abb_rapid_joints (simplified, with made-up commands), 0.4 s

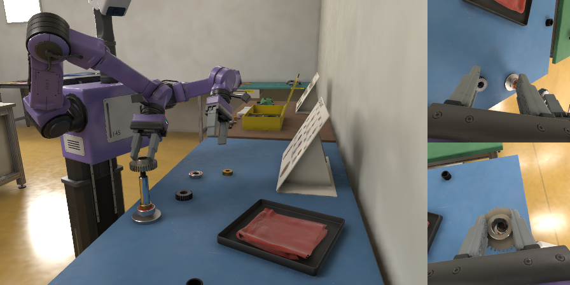R joints 144 20 60 130 -29 -121 17, 361 -167 189, 28 -65 -71, -92 -39 0, 38. L joints 105 57 89 123 -57 -69 -90, 455 63 200, 23 -54 -81, -1 -83 55, 58. Torso joints 707. Base. Camera 1025 -782 466, -55 79 -27, 83 56 -2
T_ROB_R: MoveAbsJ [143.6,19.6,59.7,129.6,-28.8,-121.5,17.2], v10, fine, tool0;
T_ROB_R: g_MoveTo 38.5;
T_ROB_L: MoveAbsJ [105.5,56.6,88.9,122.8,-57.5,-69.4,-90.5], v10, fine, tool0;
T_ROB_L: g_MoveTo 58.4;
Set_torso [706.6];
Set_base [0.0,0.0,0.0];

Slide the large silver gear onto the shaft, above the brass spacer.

T_ROB_R: MoveAbsJ [140.2,19.6,57.2,131.1,-34.6,-118.8,18.4], v80, fine, tool0;
T_ROB_R: g_MoveTo 28.4;
T_ROB_L: MoveAbsJ [105.5,56.4,88.9,122.9,-57.5,-69.5,-90.3], v10, fine, tool0;
Set_base [-0.1,0.0,0.0];
